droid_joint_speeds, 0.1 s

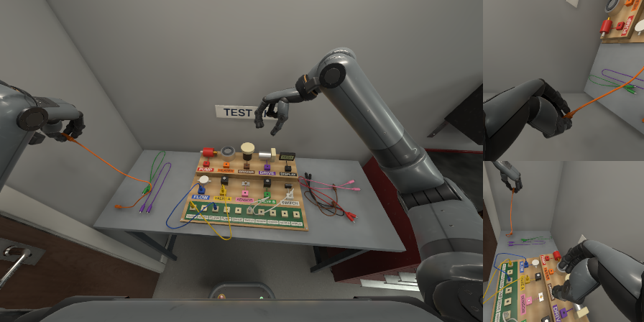R joints 46 48 -20 114 85 -84 19, 540 -80 336, -24 25 -94, 70 72 1, 37, tips 17 20 124, 26 73 125, 6 73 125, -13 41 66. L joints 1 64 24 129 49 -94 -10, 479 483 356, 8 55 -83, -95 29 9, 7, tips 17 -34 123, 24 -57 125, 6 -56 125, -13 -42 57. Torso joints 751. Base. Head 0 49. Camera 129 0 643, 66 0 -75, 0 -100 0

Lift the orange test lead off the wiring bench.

[0.00, 0.00, 0.00, 0.00, 0.00, 0.00, 0.00, 0.62, 0.000, 0.000, 0.000, 0.000, 0.000, 0.000, 0.000, 0.000, 0.000, 0.000, 0.000, 0.000, 0.20, 0.14, 0.37, 0.04, 0.47, -0.05, -0.63, 1.00, 0.000, 0.000, 0.000, 0.000, 0.000, 0.000, 0.000, 0.000, 0.000, 0.000, 0.000, 0.000, 0.000, 0.000, 0.000, 0.00, 0.00, 0.00]
